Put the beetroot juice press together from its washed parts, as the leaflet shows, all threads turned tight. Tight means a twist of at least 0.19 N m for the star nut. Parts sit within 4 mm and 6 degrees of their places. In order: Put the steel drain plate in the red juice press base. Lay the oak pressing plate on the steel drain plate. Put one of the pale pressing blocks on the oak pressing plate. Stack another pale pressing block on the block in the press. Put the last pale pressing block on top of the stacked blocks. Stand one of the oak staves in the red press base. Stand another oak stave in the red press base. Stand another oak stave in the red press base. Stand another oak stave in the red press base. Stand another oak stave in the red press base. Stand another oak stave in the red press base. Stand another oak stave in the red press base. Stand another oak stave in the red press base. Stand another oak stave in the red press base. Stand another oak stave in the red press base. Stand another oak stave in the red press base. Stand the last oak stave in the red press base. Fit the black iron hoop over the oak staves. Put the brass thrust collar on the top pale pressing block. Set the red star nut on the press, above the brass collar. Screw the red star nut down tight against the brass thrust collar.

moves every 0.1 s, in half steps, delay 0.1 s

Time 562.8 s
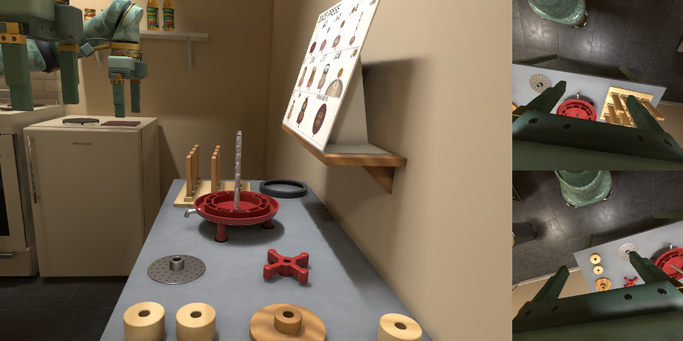C514 R433510373500600500498500600110e422459302 L424524474500600500498500600110e362489503

hold
B501503500
B504510501
R501500503 L501500503 B508519502
R501500506 B511528503
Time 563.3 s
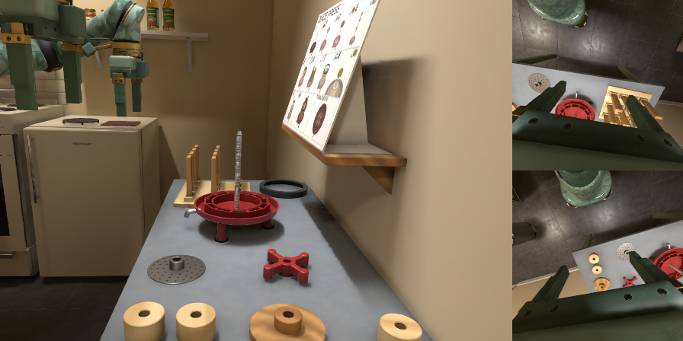C514 R435510377501600500498500600110e424459307 L425523478500600501497499600110e363489508

L501502503 B514536505
B518544505
B520550506
B522556507
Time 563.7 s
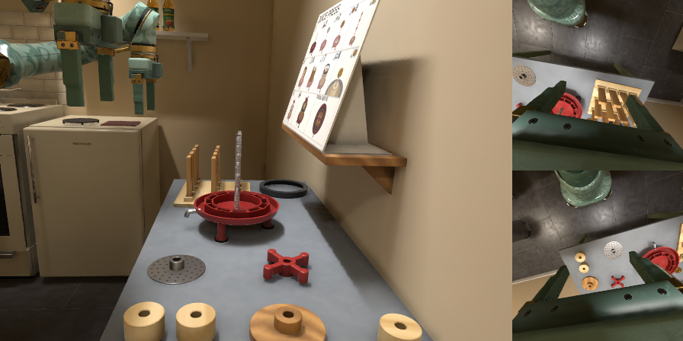C514 R440510395501600500497500600110e429459321 L430523495500600500496500600110e366489521

B523559507
B524561507
B524561507
B524560506
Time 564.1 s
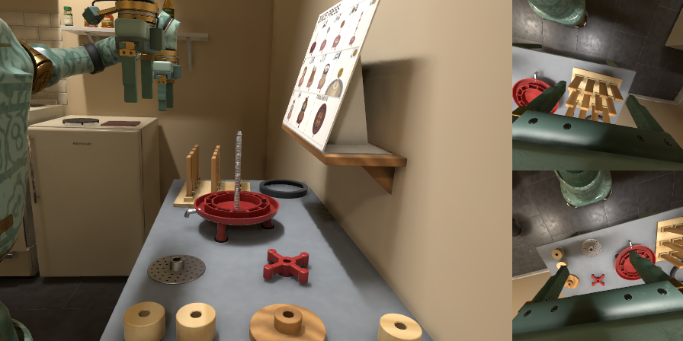C514 R451510428500600500494500600110e442459357 L438524528500600500493500600110e374489555

B523558506
B521554506
B519548506
B517541505
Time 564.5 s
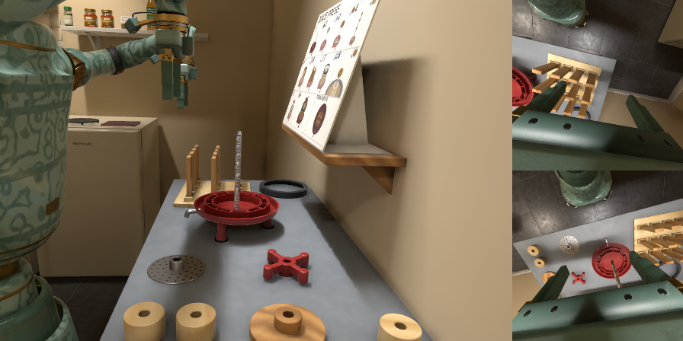C514 R458510455500600500492501600110e451459383 L444524555500600500492500600110e379489580

B513533504
B509524503
B506514502
hold
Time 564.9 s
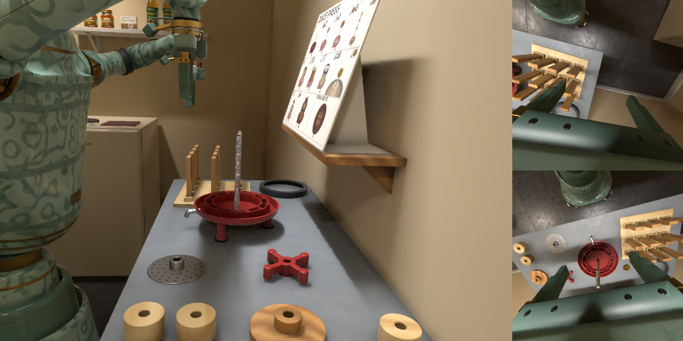C514 R462510468500600499491501600110e455459396 L446524567500600500491500600110e381489592

hold
hold
hold
hold
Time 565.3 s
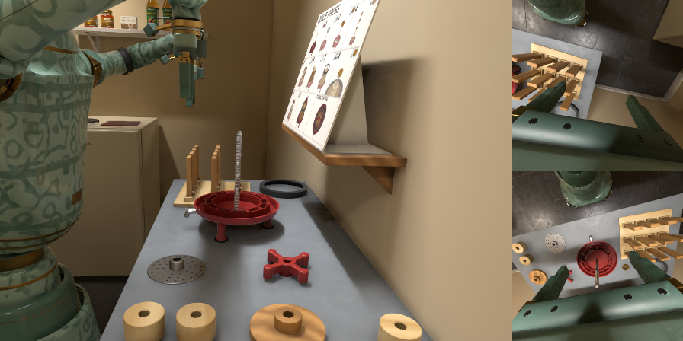C514 R462510467500600500491500600110e456459396 L446524567500600500491500600110e382489592

hold
hold
hold
hold
R500508493499504497500
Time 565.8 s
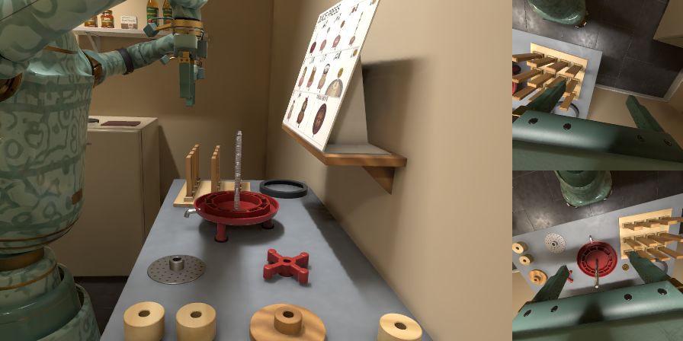C514 R462510467500600500491500600110e456459396 L446524567500600500491500600110e382489592

R500518486502508494493
R502534472501514488500
R502548461499520483494
R502558453501524481500
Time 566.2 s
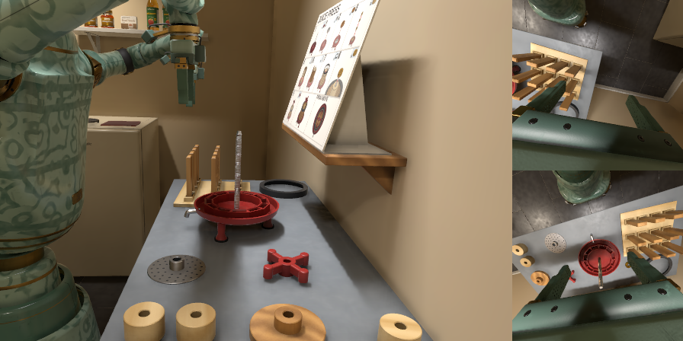C514 R462516463507600499500501600098e457461390 L446524567500600500491500600110e382489592

R505560450499526480494
R504562447497528479500
R503562449496528478494
R503562449495528479500
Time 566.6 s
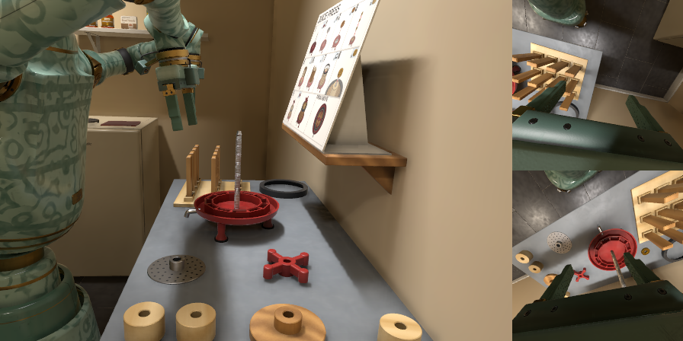C514 R464530452523597495520500598086e458465383 L446524567500600500491500600110e381489592

R504560447495526479494
R502560446492526480500
R502560446492528480494
R502560446491528482500
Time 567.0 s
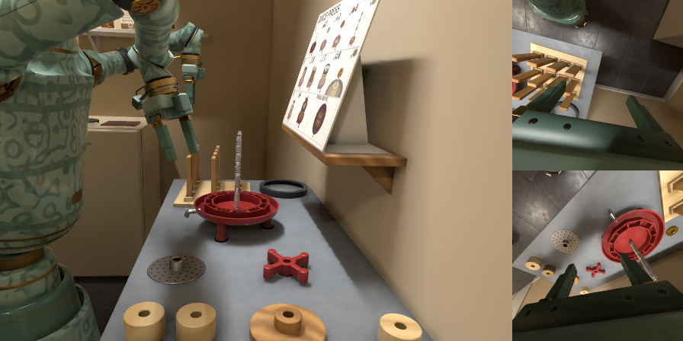C514 R465543441534593486538500593080e459468382 L446524567500600500491500600110e382489592

R500562447489526481494
R501562445488526482500
R501560445488528482494
R498558446485528483500e515542532
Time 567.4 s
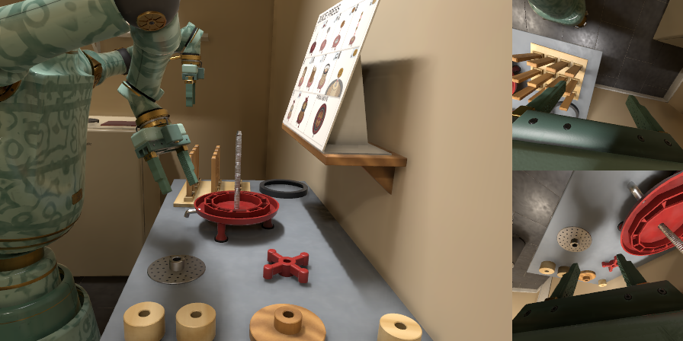C514 R465559427544584469559500581062e462475388 L446524567500600500491500600110e382489592

R498558446485526483495
R498558448486524486500
R498550453486522488500
R498536467491516492500
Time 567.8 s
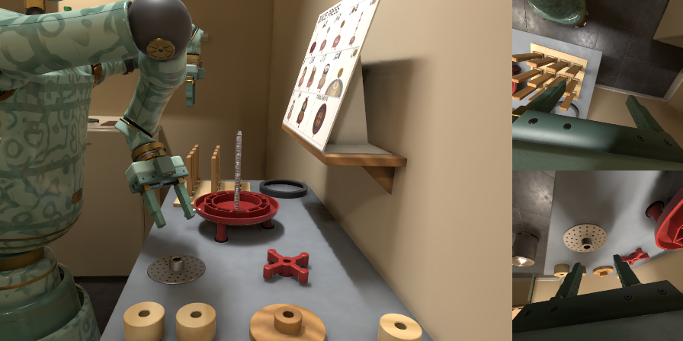C514 R465570417546575453572500569057e465483393 L446524567500600500491500600110e381489592

R497522479494510494500
R499510490497506498500
hold
hold
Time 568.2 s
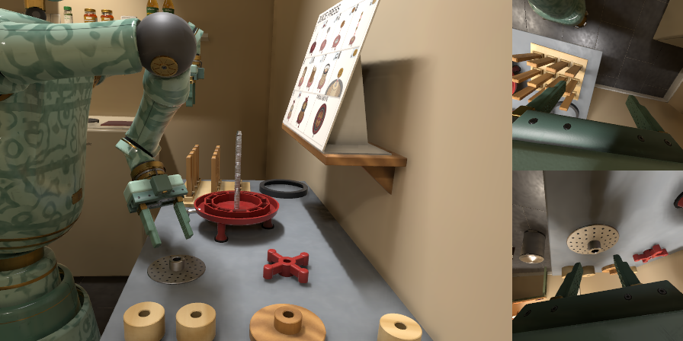C514 R465576412544571445578500562057e465488395 L446524567500600500491500600110e381489592

hold
R501508496
R503518492
R507530486
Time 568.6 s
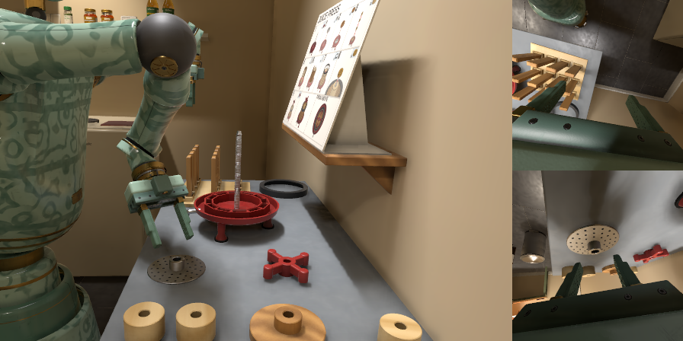C514 R465577411544571445578500562057e466489395 L446524567500600500491500600110e381489592

R509538482
R507532486
R504520491
R503508495
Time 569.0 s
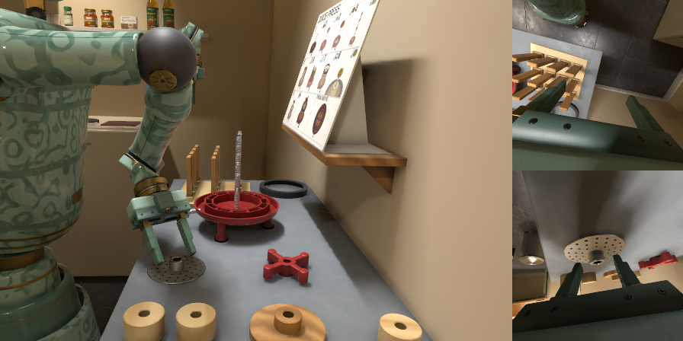C514 R468584408544571445578500562057e466494394 L446524567500600500491500600110e381489592

hold
R498500499
R497500501502500501460
R497500501500500500460
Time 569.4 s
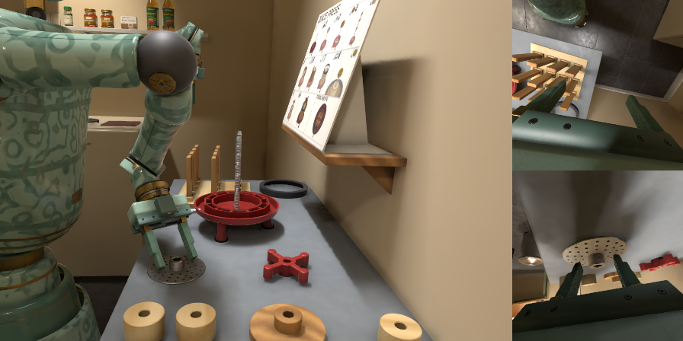C514 R468585407544571445578500563057e466495393 L446524567500600500491500600110e381489592

R500500500500500500461
hold
R500498500
R500486500
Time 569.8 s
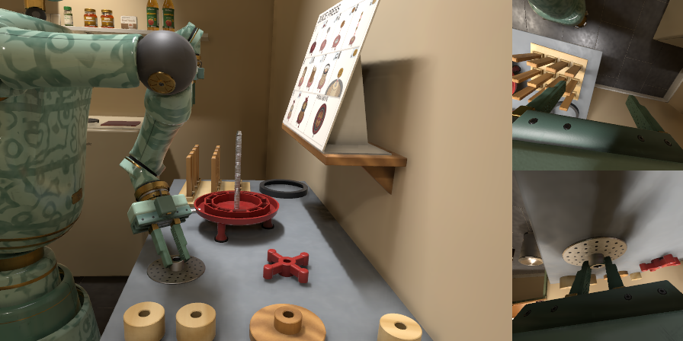C514 R468585407544571445578500562026e466495393 L446524567500600500491500600110e381489592

R502470504501498498500
R508450517501494498500e497462498
R513430531498492499500e494450506
R519418539498490499500
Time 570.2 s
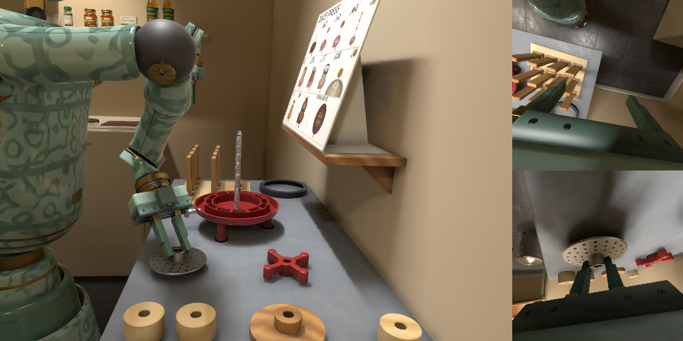C514 R469579409546571447577499564026e466490392 L446524567500600500491500600110e382489592

R523414544498488499500
R523412544498488499500
R523412544500488500500
R522412546500488500500
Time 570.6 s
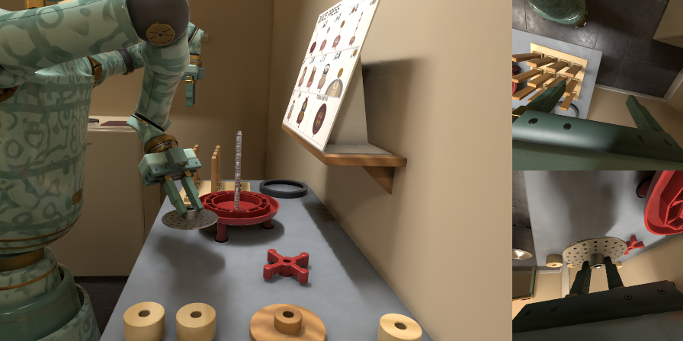C514 R474558420550571451570500571026e461471394 L446524567500600500491500600110e382489592

R522414546498488499500
R522414546499486497500e475450505
R522412546501486498500
R523412544500488500500
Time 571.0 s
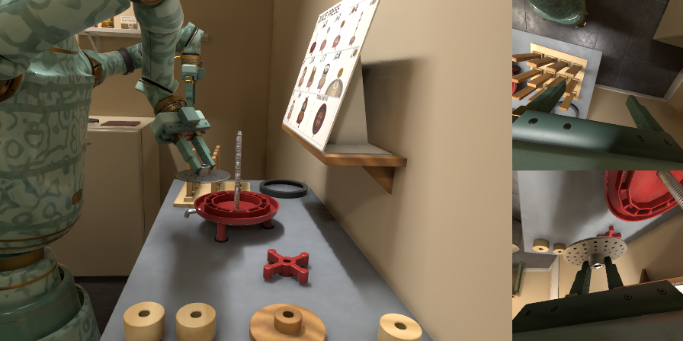C514 R479539431555571456563500578026e455459395 L446524567500600500491500600110e382489592

R525412546498488499500
R524416550499486497500
R527426557501484498500
R530450566501482498500
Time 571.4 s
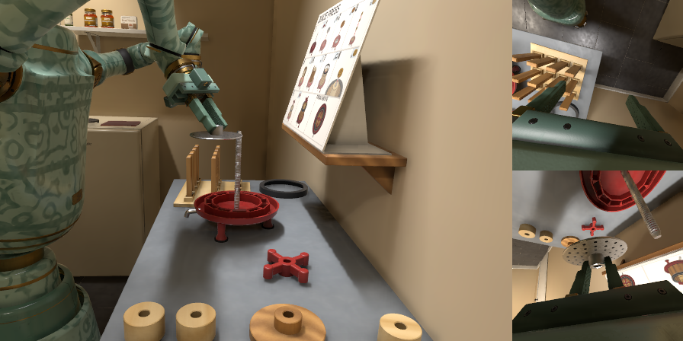C514 R484522440558571461556500583026e450451397 L446524567500600500491500600110e382489592

R533480573501482498500
R533514573500482500500
R528538562500482500500
R518538541501488498500e520536528
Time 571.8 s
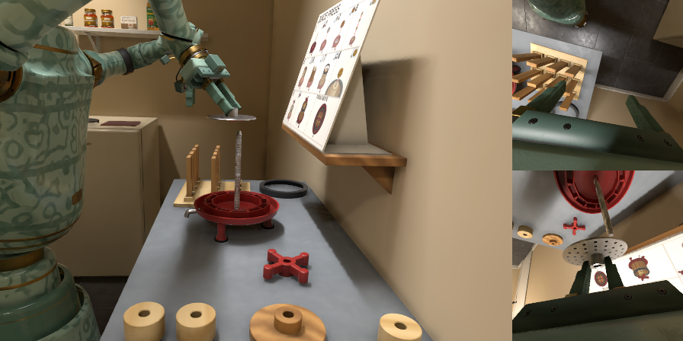C514 R492518457563571470543500590026e451454408 L446524567500600500491500600110e382489592

R509526523501492498500
R502514511
hold
hold
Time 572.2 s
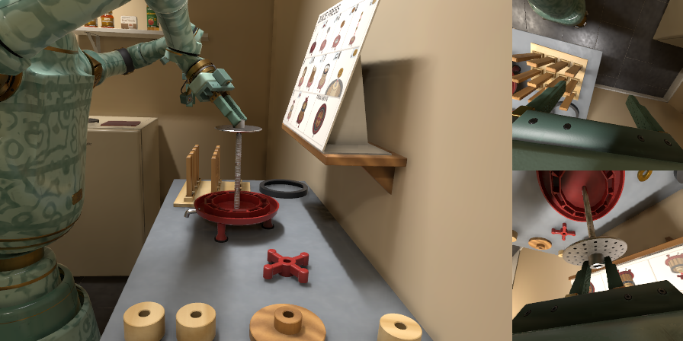C514 R494524462565571473538500593026e453457410 L446524567500600500491500600110e382489592

hold
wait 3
R497496498
hold
hold
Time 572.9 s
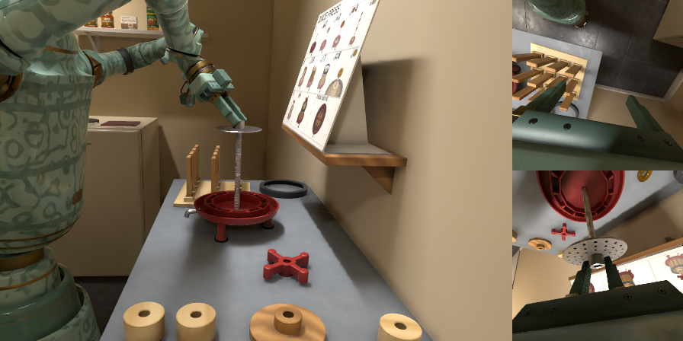C514 R494523462565571473538500592026e453457410 L446524567500600500491500600110e382489592

hold
R497500501
R494502501
R492506502
R493508500
R496510499
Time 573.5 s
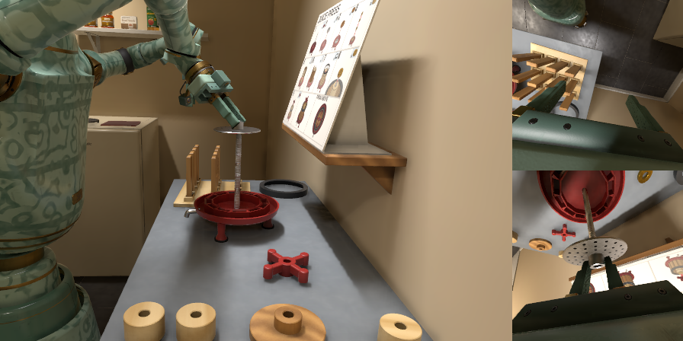C514 R493524462565571473538500592026e453458410 L446524567500600500491500600110e382489592

R498498499500500500500
hold
R500498500
hold
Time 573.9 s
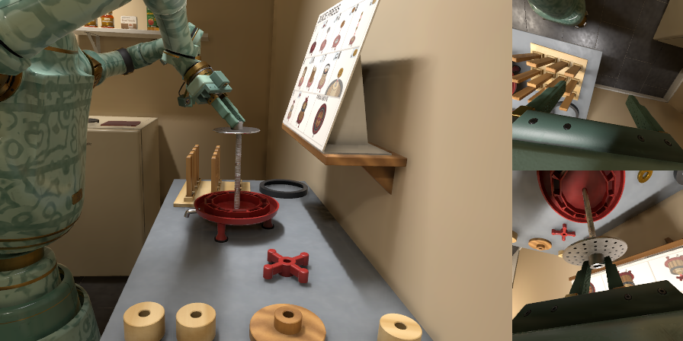C514 R493524462566570473538500593026e453457410 L446524567500600500491500600110e382489592

hold
hold
R497498501501500503500
hold
R498496499
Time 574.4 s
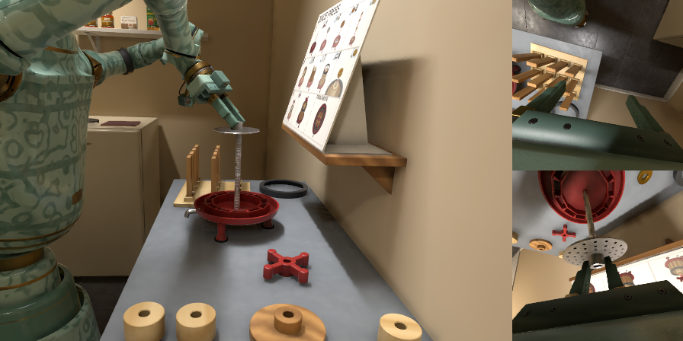C514 R493524462565571473538500592026e453458410 L446524567500600500491500600110e382489592

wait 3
R497500501
R497504501
R496506499
R496512499
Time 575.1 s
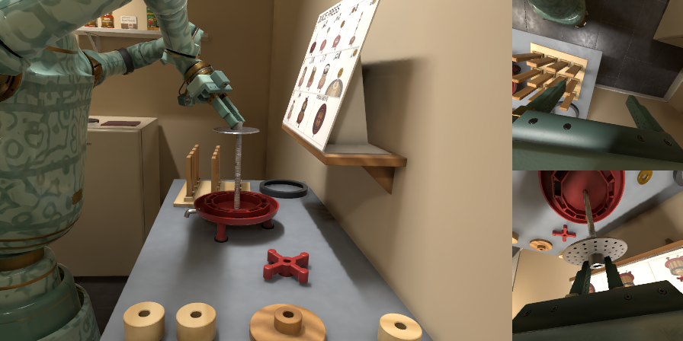C514 R492524462565571473538500593026e453457411 L446524567500600500491500600110e382489592

R500498500500500500500
R498498499501500503500
hold
hold
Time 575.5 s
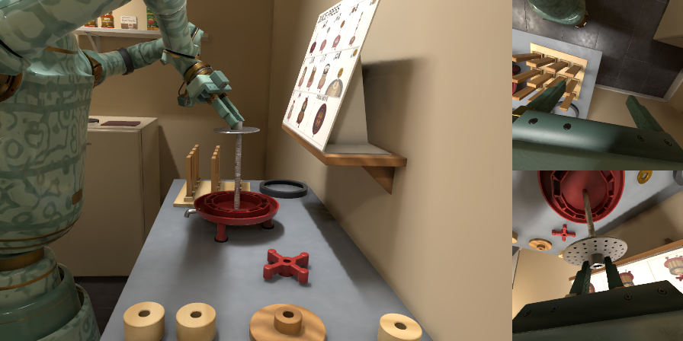C514 R492524462565571473538500593026e452457410 L446524567500600500491500600110e382489592

hold
hold
R497498501499500502500
hold
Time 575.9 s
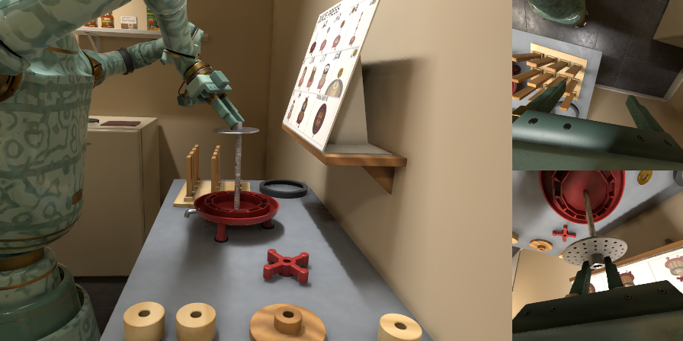C514 R492524462565571473538500593026e452457410 L446524567500600500491500600110e382489592

R498498499502500501500
hold
hold
hold
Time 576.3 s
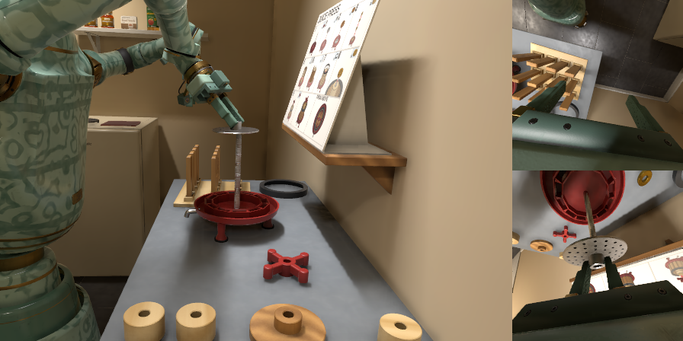C514 R492524462564572474538500592026e453457410 L446524567500600500491500600110e382489592

R500500500
R504504498
R506508499
R504512498
R501498498
hold
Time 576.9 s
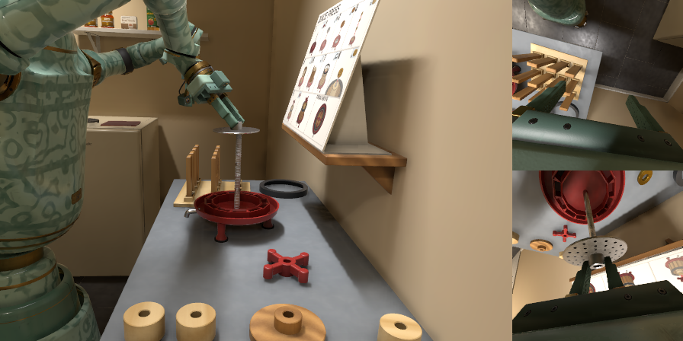C514 R492524462565571473538500592026e453457410 L446524567500600500491500600110e381489592

hold
R498498499
hold
hold
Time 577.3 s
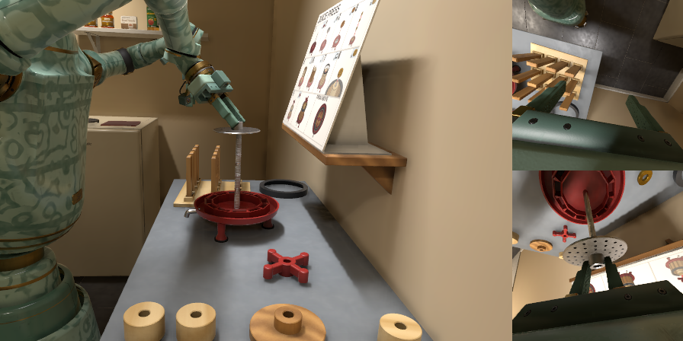C514 R493524462564572474538500592026e453457410 L446524567500600500491500600110e382489592

R501500498
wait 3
R497502501
R494504501
R491508503
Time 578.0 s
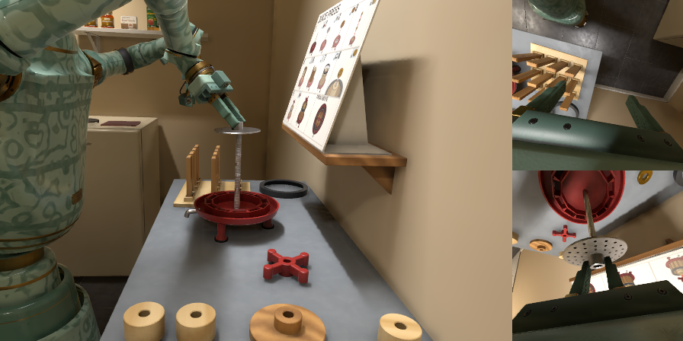C514 R493524462565571474538500592026e453457410 L446524567500600500491500600110e382489592

R491512503
R500498500500500500500
R500496500501500503500
R500496500
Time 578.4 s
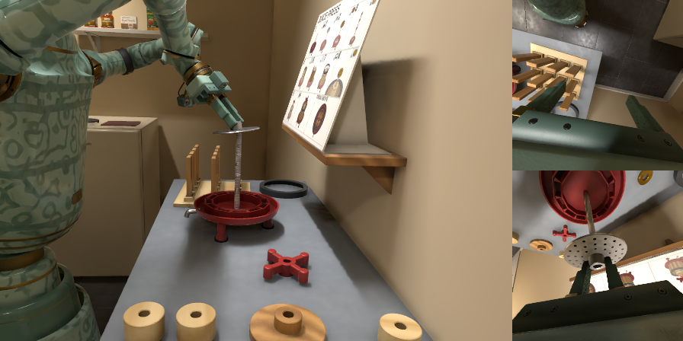C514 R492525462565571473538500592026e452457411 L446524567500600500491500600110e382489592

hold
hold
hold
R497498501500500500500
R496498499
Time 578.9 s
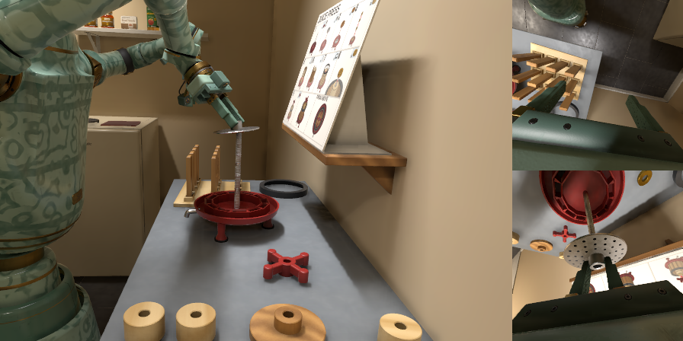C514 R492525462564572473538500592026e452457411 L446524567500600500491500600110e382489592

hold
R497498501
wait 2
R500498500
R502500497501500503500
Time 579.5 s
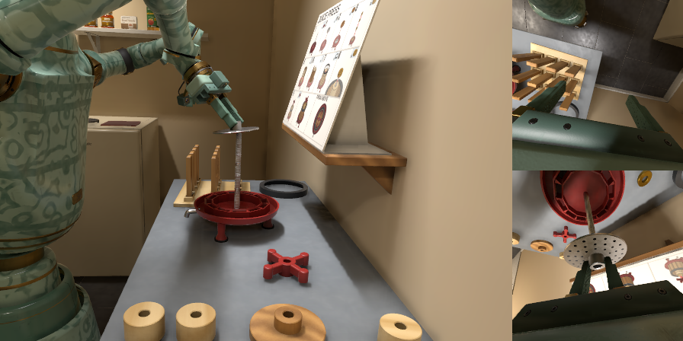C514 R492525462564572473538500592026e452457411 L446524567500600500491500600110e382489592

R505504496501500506500
R505506496502500504500
R503510495502500504500
R500498500500500500500
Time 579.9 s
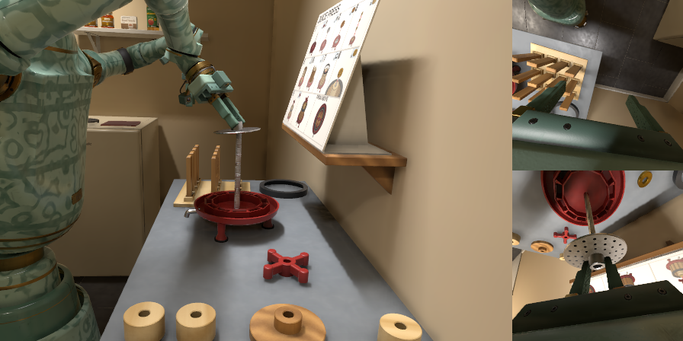C514 R493525462563573474538500592026e453458410 L446524567500600500491500600110e381489592

R501498498
hold
R498498499
R497498501500500500500
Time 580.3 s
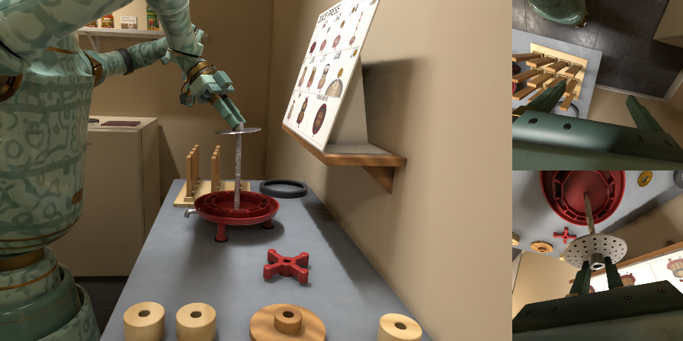C514 R493525462563573474538500592026e453458409 L446524567500600500491500600110e382489592

hold
R498498499
R499498497501500503500
hold
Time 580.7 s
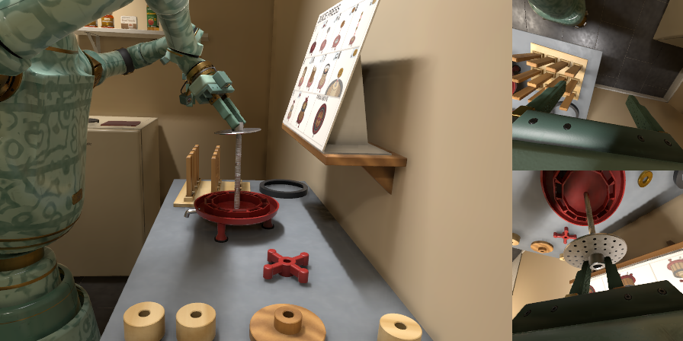C514 R493525462562574474538500592026e453458409 L446524567500600500491500600110e382489592

hold
hold
R500498500502498501500
R503496499504498505500
R505496496504500508500
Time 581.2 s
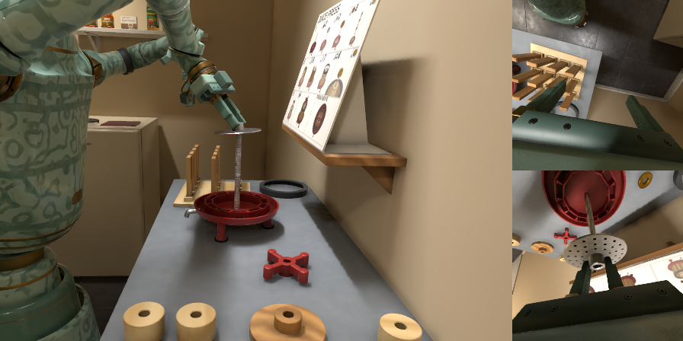C514 R493525462561575475538500593026e454458408 L446524567500600500491500600110e382489592

R504500498
R500506500
R497510501
R498510499
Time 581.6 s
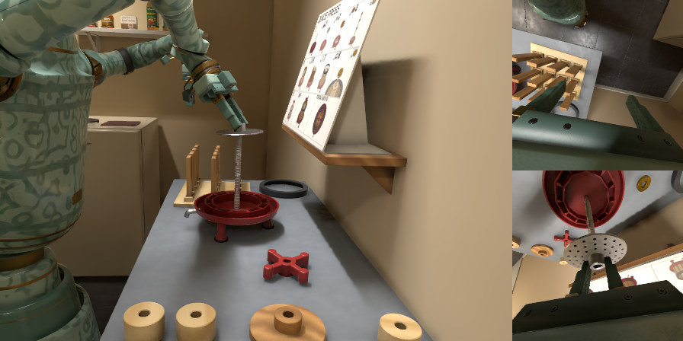C514 R494526461559578476538500593026e455460407 L446524567500600500491500600110e382489592

R498510499
R498508499
R498508499
R498508499
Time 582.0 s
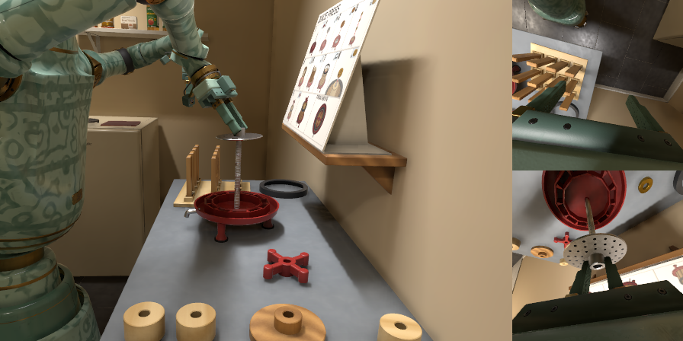C514 R494529461559578476538500593026e455461407 L446524567500600500491500600110e382489592

R498506499
hold
hold
hold
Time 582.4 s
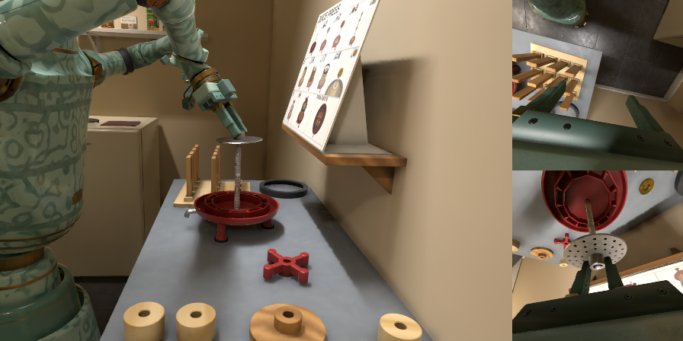C514 R494530461559578476538500593026e456461407 L446524567500600500491500600110e382489592

R500510500
R500526500
R498548499
R498568499
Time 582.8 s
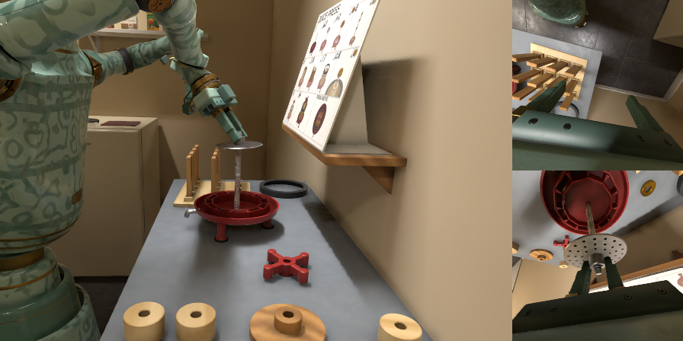C514 R494537461559577476538500593026e457465409 L446524567500600500491500600110e382489592

R497580501
R498586499
R498586499e518560509
R497584498502500501500
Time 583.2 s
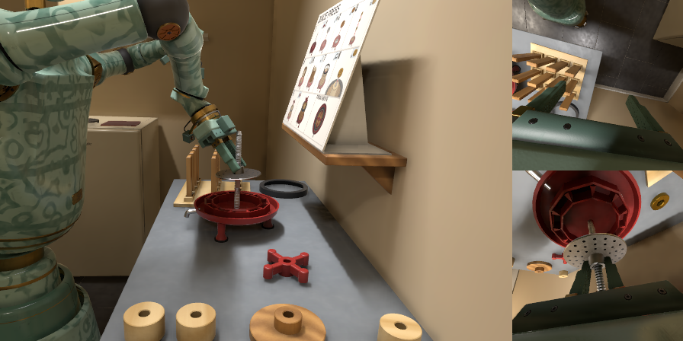C514 R495556461559577476538500593026e461477412 L446524567500600500491500600110e381489592

R496578499
R497566501
R497544501
R497524501
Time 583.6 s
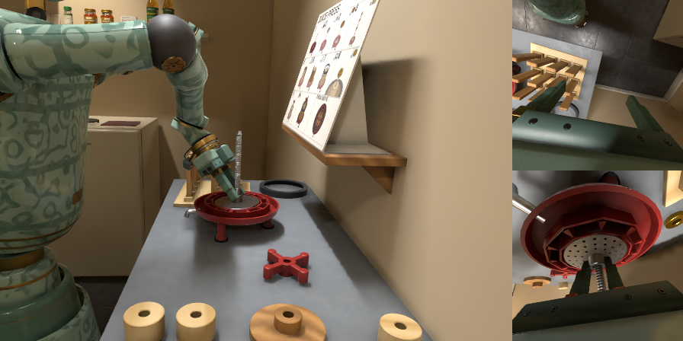C514 R494571461559578476538500593026e463487415 L446524567500600500491500600110e382489592

R497510498
hold
hold
R498498499
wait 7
R498498499500500500529
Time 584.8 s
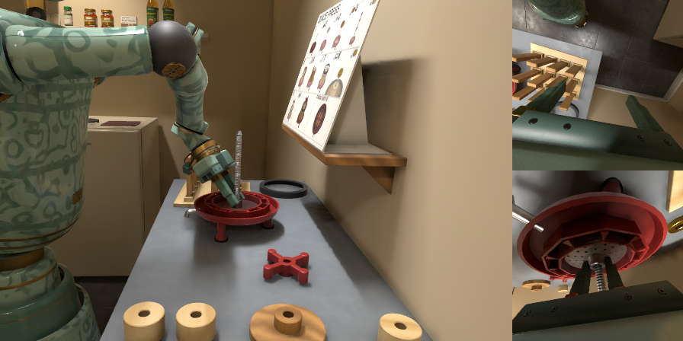C514 R494572461558578477538500593026e463488415 L446524567500600500491500600110e381489592

hold
hold
hold
R499498502
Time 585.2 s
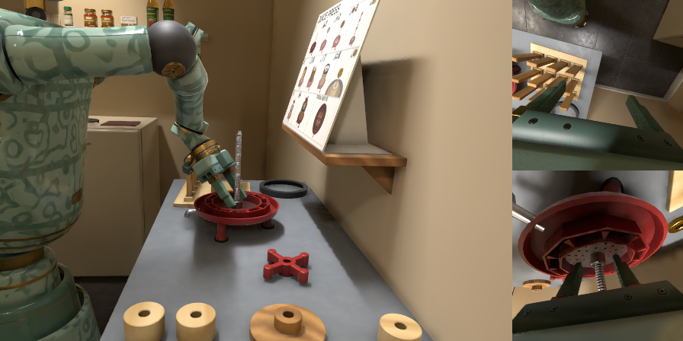C514 R494572461558578477538500593055e463488415 L446524567500600500491500600110e381489592

R493488503
R485472504
R477446506
R473424508498504499504
